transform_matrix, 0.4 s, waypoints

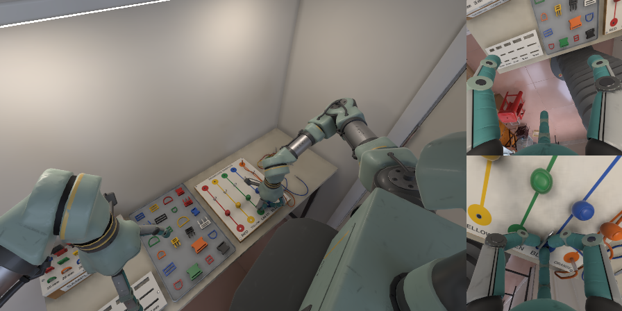R 329 -283 776, 0 0 -100, -20 -98 0, 15, tips 0 -16 133, 13 8 131, -14 8 133. L 405 171 1070, 0 0 -100, 0 -100 0, 142, tips 0 82 147, 71 -41 147, -71 -41 147. Base. Camera 159 149 1537, 43 -54 -73, -78 -62 -1
right matrix: 0.980 -0.199 0.001 0.329 -0.199 -0.980 -0.003 -0.283 0.001 0.003 -1.000 0.776; gripper: 0.015; thumb: 0.000 -0.016 0.133; index: 0.013 0.008 0.131; middle: -0.014 0.008 0.133
left matrix: 1.000 0.000 -0.002 0.405 0.000 -1.000 0.001 0.171 -0.002 -0.001 -1.000 1.070; gripper: 0.142; thumb: 0.000 0.082 0.147; index: 0.071 -0.041 0.147; middle: -0.071 -0.041 0.147
base: 0.000 0.000 0.000

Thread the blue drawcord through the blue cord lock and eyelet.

right matrix: 0.980 -0.200 -0.003 0.328 -0.200 -0.980 -0.001 -0.283 -0.003 0.001 -1.000 0.773; gripper: 0.010; thumb: 0.000 -0.010 0.133; index: 0.015 0.009 0.133; middle: -0.009 0.005 0.133
left matrix: 1.000 0.000 -0.003 0.405 0.000 -1.000 0.001 0.171 -0.003 -0.001 -1.000 1.070
